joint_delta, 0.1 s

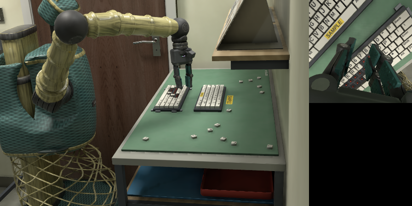R joints 148 39 45 108 -57 -81 114, 671 -224 84, 5 -12 -99, -91 -41 0, 30. Torso joints 359. Base. Camera 804 -1936 600, -14 93 -33, 99 13 -7

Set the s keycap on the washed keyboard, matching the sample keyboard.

R488496491461434492397500 T499 B500500500
